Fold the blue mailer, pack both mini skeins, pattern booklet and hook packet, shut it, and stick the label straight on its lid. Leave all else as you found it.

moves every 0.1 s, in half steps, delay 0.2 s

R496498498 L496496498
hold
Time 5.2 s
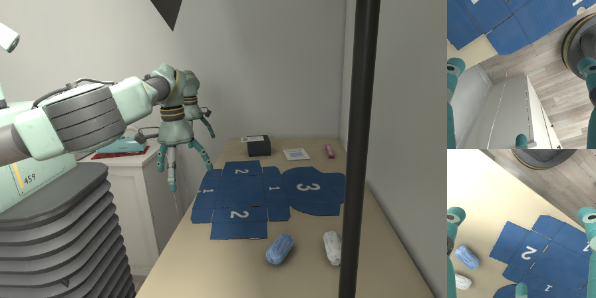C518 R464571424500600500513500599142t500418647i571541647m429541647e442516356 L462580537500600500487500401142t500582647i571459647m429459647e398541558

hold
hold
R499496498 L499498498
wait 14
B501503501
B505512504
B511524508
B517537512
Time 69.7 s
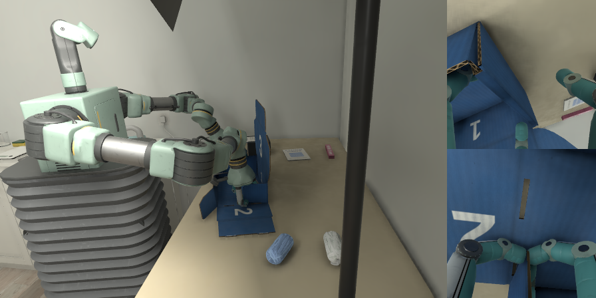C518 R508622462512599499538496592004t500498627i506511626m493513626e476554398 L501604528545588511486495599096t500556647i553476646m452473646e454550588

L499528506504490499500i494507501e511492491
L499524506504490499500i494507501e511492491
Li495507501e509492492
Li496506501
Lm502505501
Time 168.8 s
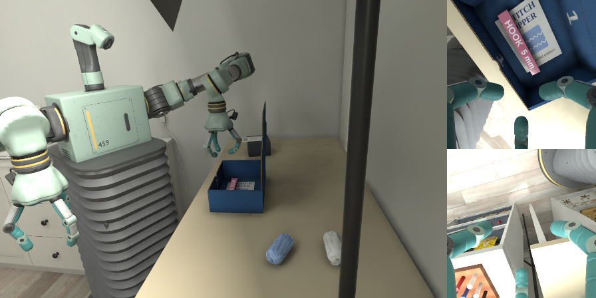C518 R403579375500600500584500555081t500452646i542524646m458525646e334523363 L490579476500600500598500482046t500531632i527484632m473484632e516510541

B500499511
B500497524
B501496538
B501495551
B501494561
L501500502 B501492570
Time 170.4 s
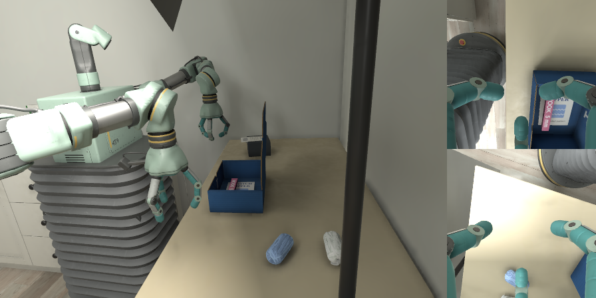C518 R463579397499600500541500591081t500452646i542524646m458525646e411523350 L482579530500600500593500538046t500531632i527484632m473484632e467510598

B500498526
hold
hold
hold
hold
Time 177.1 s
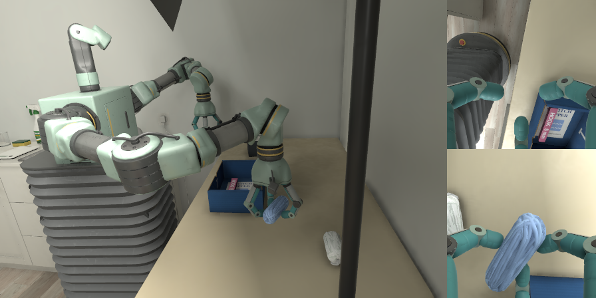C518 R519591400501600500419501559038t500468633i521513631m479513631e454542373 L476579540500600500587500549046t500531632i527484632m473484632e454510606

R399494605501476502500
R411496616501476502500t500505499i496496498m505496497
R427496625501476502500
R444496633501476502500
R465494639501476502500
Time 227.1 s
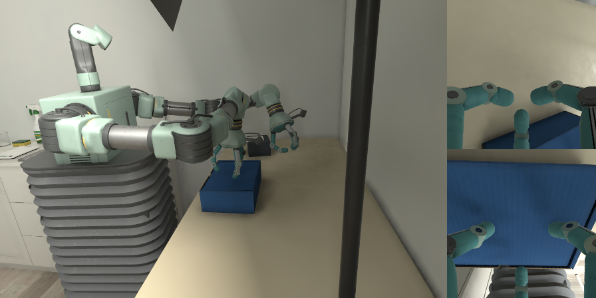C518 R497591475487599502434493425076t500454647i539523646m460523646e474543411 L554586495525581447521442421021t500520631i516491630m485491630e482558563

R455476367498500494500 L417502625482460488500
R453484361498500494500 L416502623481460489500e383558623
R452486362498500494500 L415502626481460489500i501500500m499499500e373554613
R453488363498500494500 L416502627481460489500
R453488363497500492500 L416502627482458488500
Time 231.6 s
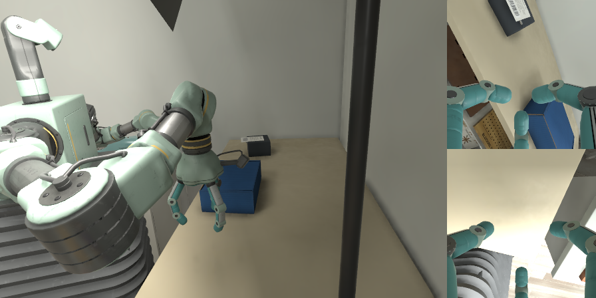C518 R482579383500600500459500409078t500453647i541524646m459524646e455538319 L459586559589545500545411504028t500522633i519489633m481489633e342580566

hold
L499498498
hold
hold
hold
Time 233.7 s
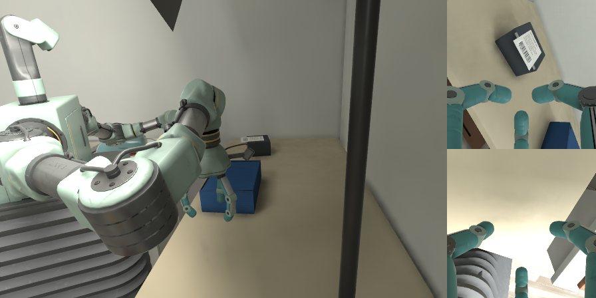C518 R485579389500600500467500406078t500453647i541524646m459524646e465538324 L487592587590543499543410500028t500522633i519489633m481489633e364577568

L587560505
L572552496
L547530495
hold
L508502497
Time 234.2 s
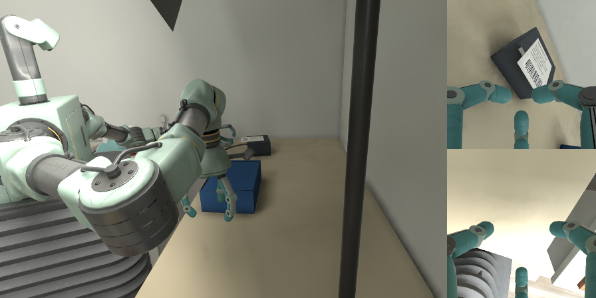C518 R485579389500600500466500406078t500453647i541524646m459524646e465538324 L506603591590543497542409499028t500522633i519489633m481489633e388581561

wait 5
L499496498
hold
hold
L513494498
L527492497
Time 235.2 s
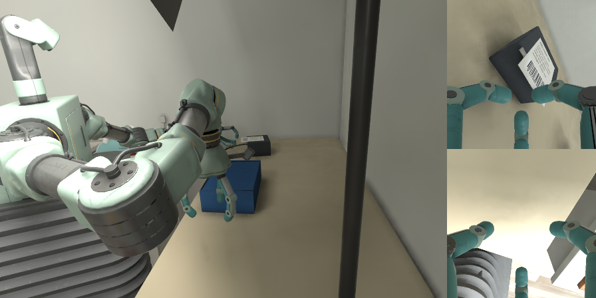C518 R485579389500600500466500406078t500453647i541524646m459524646e465538324 L508604591590543497543410499028t500522633i519489633m481489633e392581560

L538492496
L543494496
L541496497
L538496496
L525496498
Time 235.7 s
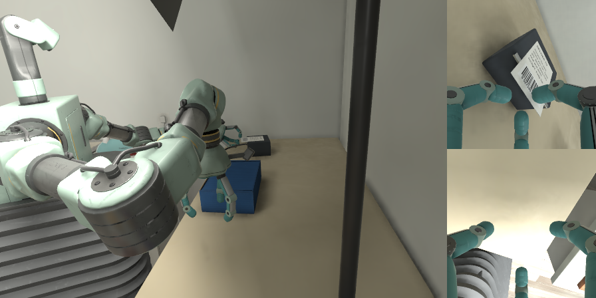C518 R485579389500600500466500406078t500453647i541524646m459524646e465538324 L513603591590543497543410499028t500522633i519489633m481489633e398580558

hold
hold
hold
hold
Lt500495500i495502500m504503500
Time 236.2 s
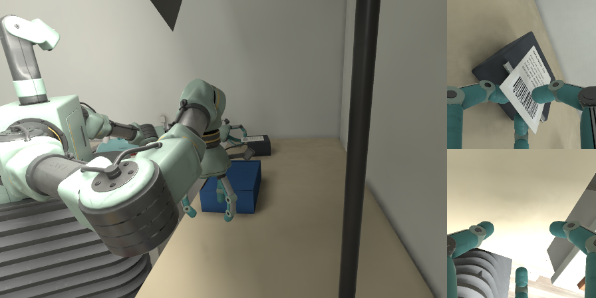C518 R485579389500600500466500406078t500453647i541524646m459524646e465538324 L518603591590543497543410499028t500522633i519489633m481489633e404578556

hold
Lt500495500i496502500m504503500
Lt500496500i496503500m505502500
Lt500496500i496503500m505502500
Lt500496500i496503500m505502500
Lt500496500i495503500m505503500
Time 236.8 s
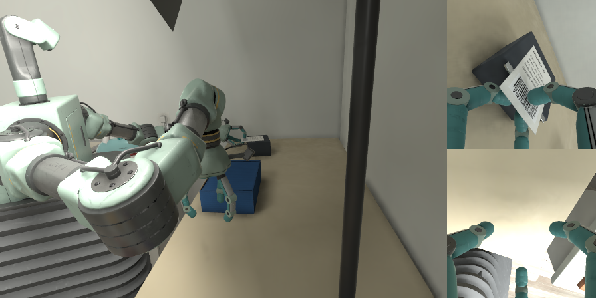C518 R485579389500600500466500406078t500453647i541524646m459524646e465538324 L518603591590543497543410499017t500516633i514492633m485492633e404578556

Lt500496500i495502500m505503500
Lt500495500i495502500m505503500
Lt500500499i495503500m505503500
Lt500499499i498501499m501501499
Lt500496497i496503495m505503495
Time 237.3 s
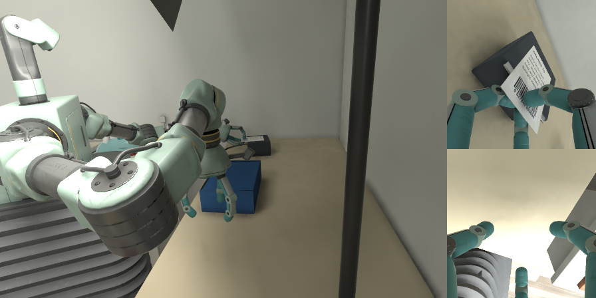C518 R485579389500600500466500406078t500453647i541524646m459524646e465538324 L518603591590543497542409499004t500511633i508495633m492495633e404578556

Lt500493495i492505492m509505492
Lt500491494i490506490m511506490
Li490506491
hold
Li491505493m509505492
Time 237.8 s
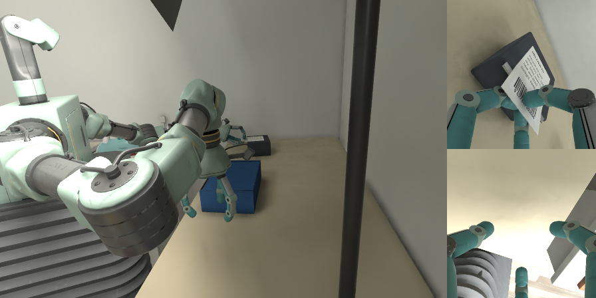C518 R485579389500600500466500406078t500453647i541524646m459524646e465538324 L519603591591542497542409498000t500511632i506496632m494496632e405577556

hold
hold
L496500498
hold
hold
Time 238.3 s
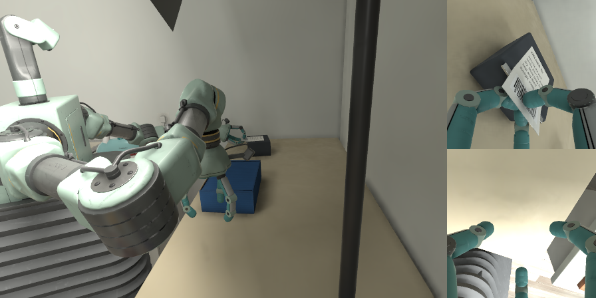C518 R485579389500600500466500406078t500453647i541524646m459524646e465538324 L519603591591542497542409498000t500511632i506497631m494497632e405577556

hold
R500498507500506500500t500504498i496498499m504498499 L489500498t500492495
R503500515500512500500t500510492i490494490m510494490 L482498498
R506500527500520500500t500512489i490494490m510494490 L473496499
R508502533502528499500t500511491i493496495m506496495 L466492499
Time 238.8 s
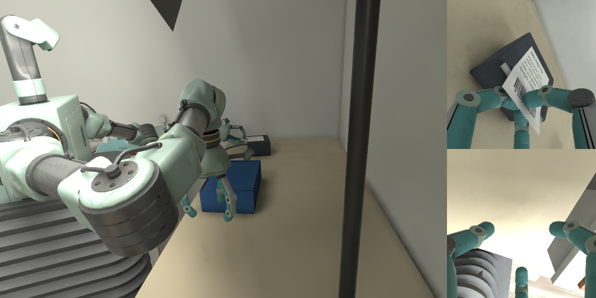C518 R486579389500600500465500406074t500456646i539523646m461523646e465538324 L519603591591542497542409498000t500511632i506497631m494497632e405577556

R508502538501532497500t500506499i496498500m503498500 L457488500
R510502541501536497500t500497502i498499496m502499496 L454482499t500491494i491505493m510505492
R513504544499536498500t500498499i498499494m503499494 L452470500m510505493e454504518
R515504545500536500500t500499497i499499495m502499495 L451452502e452496522
R515504545502536499500t500502495i499499498 L452426500
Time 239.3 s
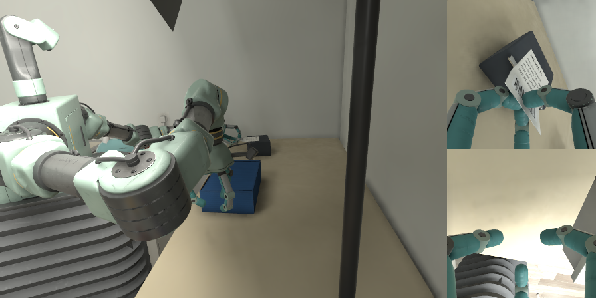C518 R487580396501600500448500415050t500466638i528516636m472516636e469537329 L512601591590543497543409499000t500510632i505497631m494497631e398579559

R513504544502536499500t500503496 L455402501
R512504543501536497500t500502500i495497498m504497498 L465380494
R512504543502536499500t500500501i499500500m500500499 L477372484500502500500
R514504543502536499500t500501501i498499499m502499499 L486386449501504504500
R514504543502536499500t500501499i502501501m498501501 L492410412502506511500
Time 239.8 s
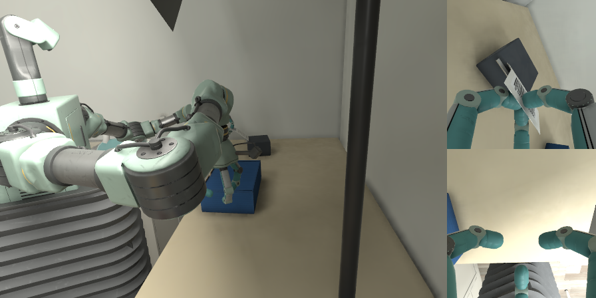C518 R491581405501600500429501430045t500468634i525515632m474515632e474535337 L504586591590543497542409499000t500509632i505497632m494497632e388575564

R513504544502536499500 L495444376501508516500
R512504543501536497500 L498468355502508518500
R512504543502536499500t500500499 L499484347502508521500
R514504543501536497500 L502492343503508519500
R514504543502536499500 L502494343503508519500e552496485
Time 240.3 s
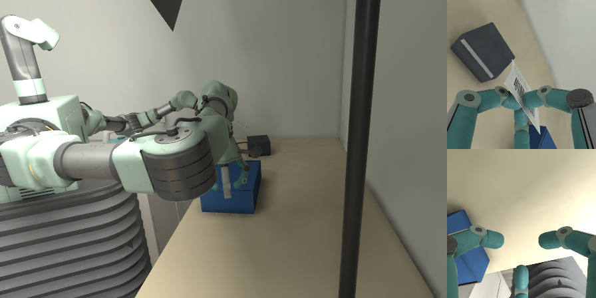C518 R494582414502600500414501450046t500469633i527515633m473515633e478534345 L503572572587550494550413496000t500509632i505497632m494497632e386567568

R513502544502536499500 L502494343503508519500
R513502544502536499500 L502494343502508521500
R513502544502536499500 L502492343502508521500
R512504543500536500500 L502492343502508521500
R512504543500536500500 L502492343503508519500
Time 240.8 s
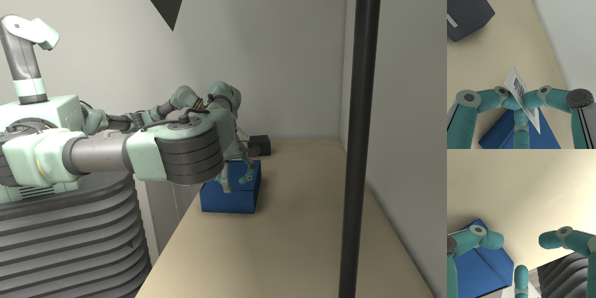C518 R497583423502600500404502472046t500469632i527515633m473515633e481532354 L503572542579561491561421492000t500509632i505497632m494497632e394565566

R513504544501536497500 L502494343503508519500
R514504543501536497500 L502494343503508519500
R513504544501536497500 L500494341502508521500
R512502543502536499500 L502494343502508521500e602446437
R510502541502534499500 L501496346503508519500e597434436
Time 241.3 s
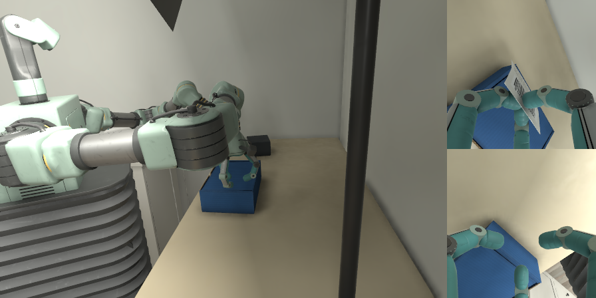C518 R500585432503600499400503497046t500469632i527515633m473515633e483530363 L503571511569571489570430487000t500509632i505497632m494497632e412561559

R511502538502532499500 L500502359502508518500e587428435
R508502531502526499500 L499518397502506513500e559454451
R507502524500520500500 L498534439
R503500515500512500500 L498534475
R499498510
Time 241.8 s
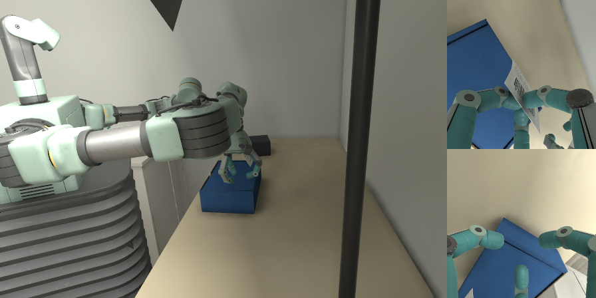C518 R502586440503600499402503518046t500469632i527515633m473515633e484528371 L503573484559579487577439482000t500509632i505497632m494497632e429549547

L497506499500500500500
hold
hold
L492510498499500496500
L486522497499500491500
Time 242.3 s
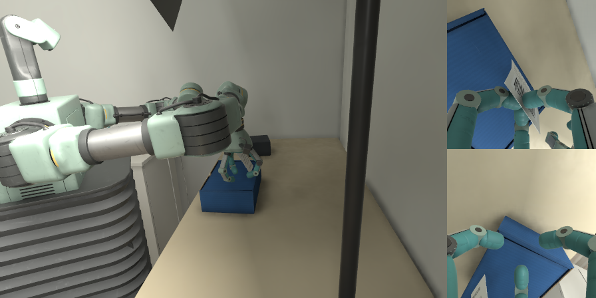C518 R503586441503600499403503522046t500469632i527515633m473515633e484528373 L503577482559580487578440482000t500509632i505497632m494497632e431550545

L477532501498500489500
L471530503
L467528505
R499498503 L467526505
R503502522 L467528505
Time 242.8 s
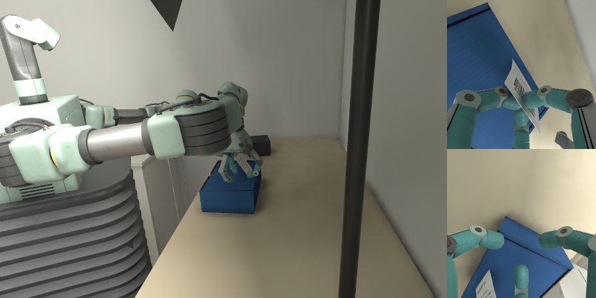C518 R503586441503600499403503522046t500469632i527515633m473515633e484528373 L500581483562577486575436483000t500509632i505497632m494497632e428554547

R508508548 L467530505
R512514576 L470532505
R515520595 L471532507
R516522604 L474534505
R519522608 L476536504
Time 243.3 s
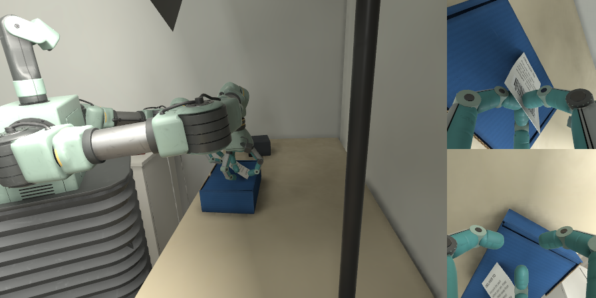C518 R504587449503600499403503522046t500469632i527515633m473515633e485529379 L494588484563577486575436483000t500509632i505497632m494497632e423559550

R519522608501500497500 L481536503
R515528605 L484534501
R510538599 L488524501
R504550586
R499550560
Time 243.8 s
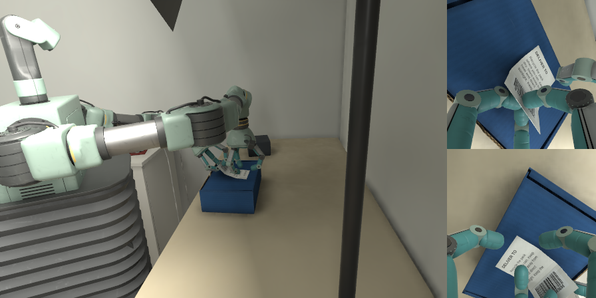C518 R509593470503600499403503522046t500469632i527515633m473515633e483533402 L491595485562577486575436483000t500509632i505497632m494497632e419564552

R497544535
R497536514
R499530503
hold
R499518498
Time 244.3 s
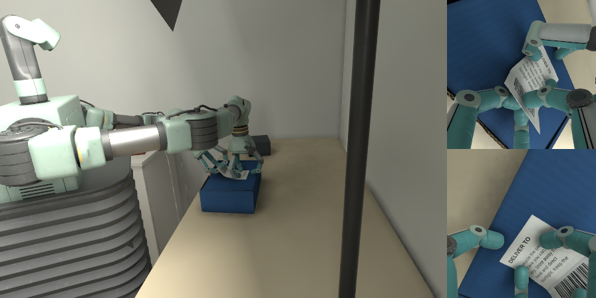C518 R509601480503600499403503522046t500469632i527515632m473515632e478540416 L490596485563577486575436483000t500509632i505497632m494497632e419565552

hold
Ri499501502
Rt500500501
Ri500501503m499500503
Rm498501503 Lt500496497i495503496m505503496
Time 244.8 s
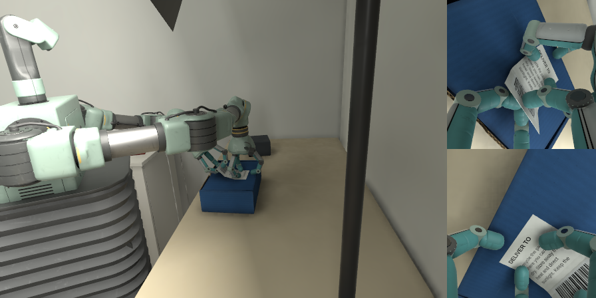C518 R509602481503600499403504522045t500469632i527515631m474515631e478541417 L490596485563577486575436483000t500509632i505497632m494497632e419565552

Rt500500502i500501504m498501504 Lt500500501i499500500m501500500
Ri500502504 Lt500502500i501499500m499499500
Lt500503500i502499500m497498500
Rt500499501m497501504 Lt500504499i503498499m496498499
Ri501502504 Lt500507500i507496500m492495500
Lt500504500m491495501
Rm496501504 Li505497501m490495501
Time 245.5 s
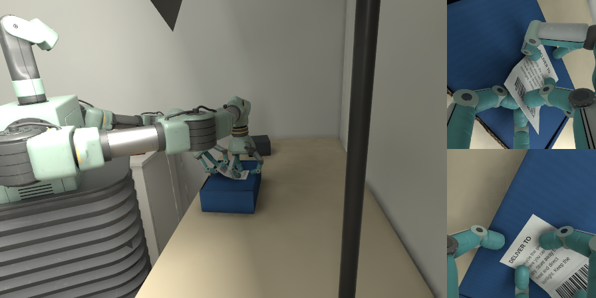C518 R509602481504600499403504522045t500470633i527515632m474515632e478541417 L490596485563577486575436483003t500513632i507496632m493496632e418565552

L499498496m490496502
Ri500503504m495501504
L495496496m492498502
Rm494501504 L486494497i501500500
Ri500504504 L478490500
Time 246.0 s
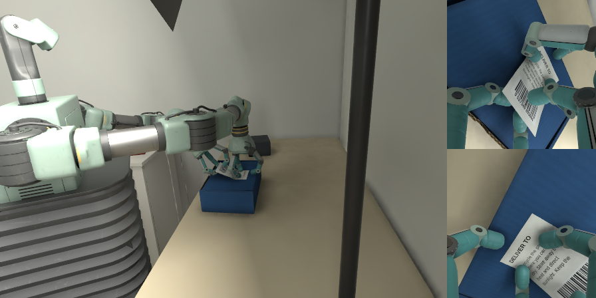C518 R509601481503600499402503522045t500469633i527514632m475516632e478541417 L490596485563577486575436483017t500517632i514492632m486490631e418565552

L469486501
Ri501504504m493500504 L463480505m500501500
Rt500499500 L459474510m504502499
L471464529502500506500m505502499
Rt500499500i502505504 L495450558503500515500
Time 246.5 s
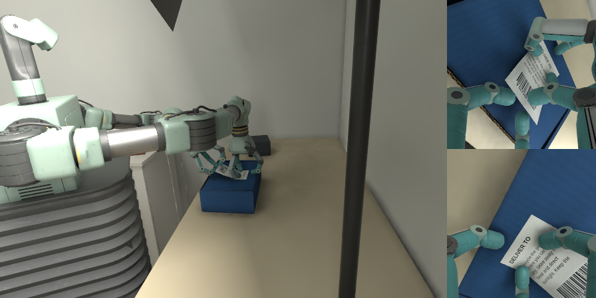C518 R509601481503600499402503522045t500469633i526515632m474516632e478541417 L486595486563577486575436483021t500517632i515492632m480490633e417564554

Rm493500504 L526440586505500526500
Rt500501500i503505505 L545432604507500532500
Rm493499505 L553428613507500536500
L556426617507500536500
L552432607508500533500
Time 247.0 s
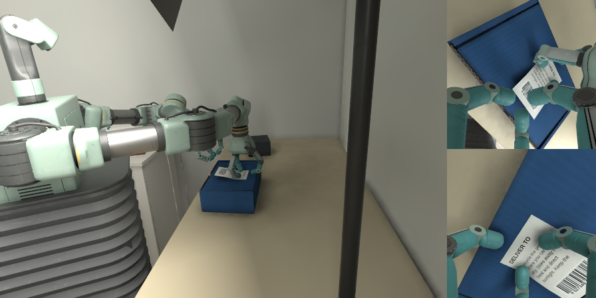C518 R509601481503600499402503522046t500468633i526515632m474516632e478541417 L486586497554583488581444481018t500517632i515492632m485492632e414554559

Ri504506505 L544442591506500527500
Ri504506504 L531458566506500520500
Rm492499504
hold
Ri504506504 L502496503
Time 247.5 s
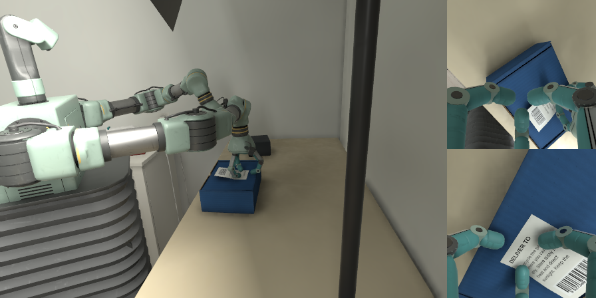C518 R509601481503600500402503522045t500469633i526515632m474516633e478541417 L495574518535593492591464479018t500517632i515492632m485492632e417539559

Rm492499504
hold
Ri504507504m492500504
hold
L501500497
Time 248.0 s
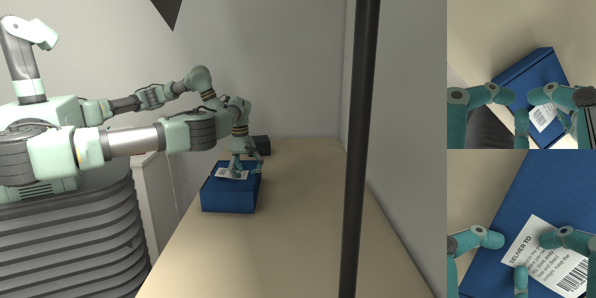C518 R509601481503600500402503522046t500469633i527515632m473515633e478541417 L496573520533594493592466479018t500517632i515492632m485492632e418537558

L503500498
hold
Ri505507505
hold
Rm493501505
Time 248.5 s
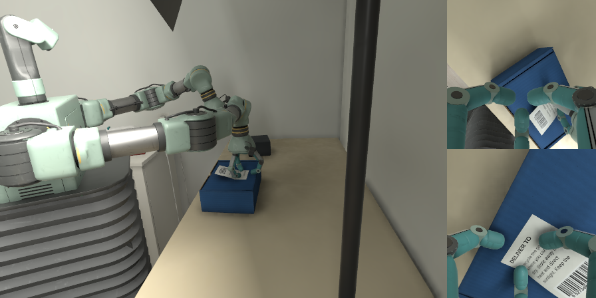C518 R509601481503600500402503522046t500469633i527515632m472515632e478541417 L496573520534594493592466479018t500517632i515492632m485492632e418537558

hold
R497518495 Lt500505500i504497500m496498500
R495504496 Lt500513500i511493500m489493500
R491490497 Lt500514501i512493500m489493500
R468484502m494501504 Li509495500
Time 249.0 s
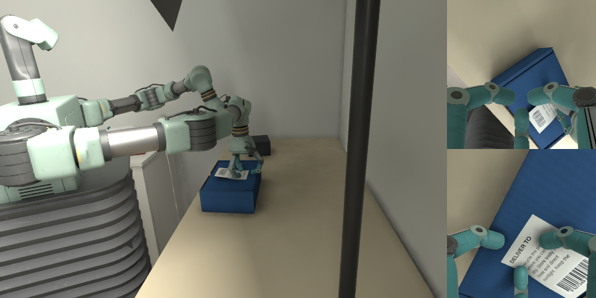C518 R509601481503600500402503522046t500469633i527515632m473515632e478541417 L496573520534594493592466479019t500517632i515491632m484491632e418537558

R443482509i505505503
R418486514i503502501m498502501 Lt500501500
R409490515i500498499m503501498 L495496496t500500499
R423504510i497495497m505500497
R445518508t500499500i496495496m505499496
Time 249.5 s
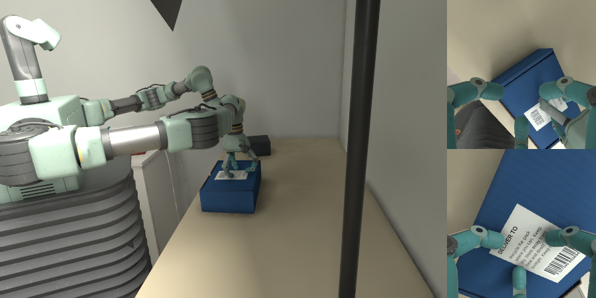C518 R503599482503600499403504522054t500470633i531522637m467516637e478539415 L496573520533594493592466479046t500531633i527485632m474485632e418537558

R471530503
R487532502
R496524498m501500500
Rt500499502i499499500m501500500
Rt500502501i496498499m504498499
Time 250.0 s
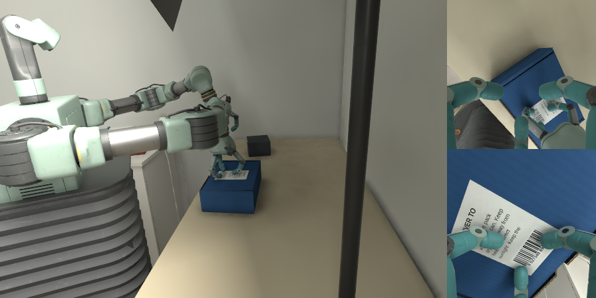C518 R493602484504600499403504522047t500469632i528516632m473515632e479540415 L496573520534594493592466479046t500531632i527484632m473485632e418537558

R498516497t500504500i493496498m507497498
R498504497
R495488496i496498500m504498500
R493466497t500502501i500500502m500500502
R494442494t500497502i506503503m494503503
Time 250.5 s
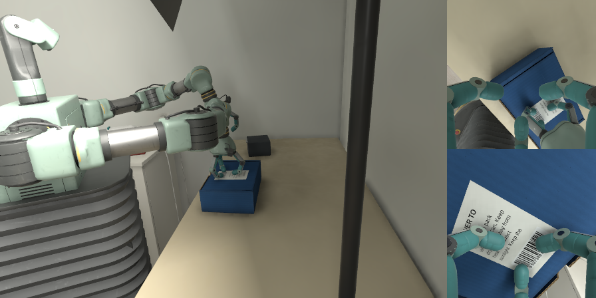C518 R493603484505600499403505522038t500471630i522513629m478513629e478540415 L496573520533594493592466479046t500531632i527484632m473485632e418537558

R494418480504500502500
R490408459508500504500t500497501
R486412428513500508500
R481422402518500512500
R477432386519500514500
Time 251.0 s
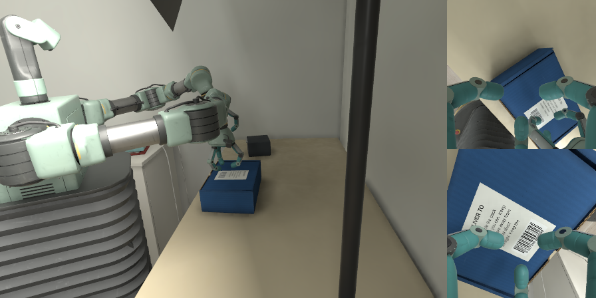C518 R492592483503600500403503522045t500469633i526515632m474515632e480533412 L496573520534594493592466479046t500531632i527484632m473485632e418537558

R475436380522500514500
R473438379522500514500
R475440382522500514500
R478448397518500512500
R481458417514500510500
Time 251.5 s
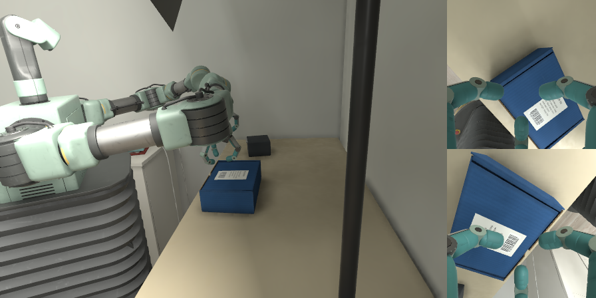C518 R488579463495599513403492522046t500469633i527515632m473515632e485527385 L496573520533594493592466479046t500531632i527484632m473485632e418537558

R487472448
R492484474503500505500
hold
hold
hold
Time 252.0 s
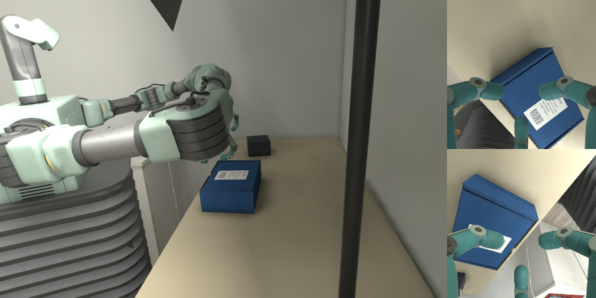C518 R484571448490597523403485521046t500469633i527515632m473515632e483526366 L496573519533594493592466479046t500531632i527484632m473485632e418537558

hold
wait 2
L496496498
L494494499
hold
hold
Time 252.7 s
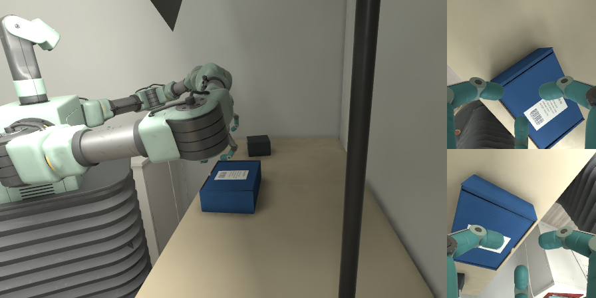C518 R484571448489597522404484521046t500469633i527515632m473515632e483526366 L496573519533594493592466479046t500531632i527484632m473485632e418537558

hold
L499498498
hold
hold
hold
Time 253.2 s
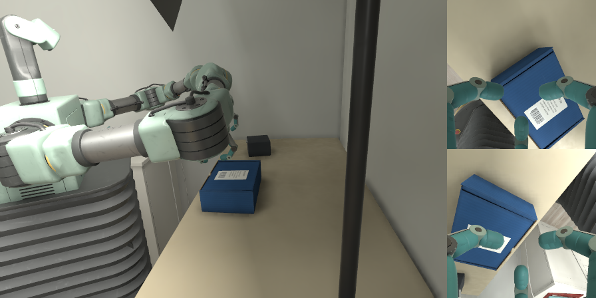C518 R484571448489597522404484521046t500469633i527515632m473515632e483526366 L496573520533594493592466479046t500531632i527484632m473485632e418537558

hold
hold
hold
hold
hold
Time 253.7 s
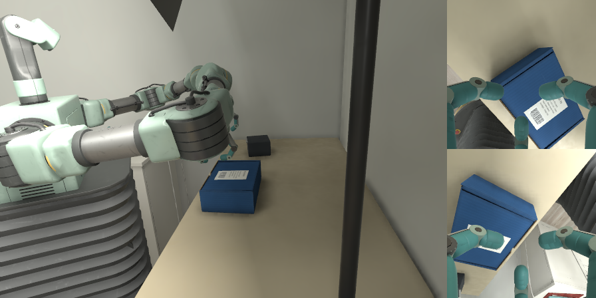C518 R484571448489597522404484521046t500469633i527515632m473515632e483526366 L496573520533594493592466479046t500531632i527484632m473485632e418537558

done
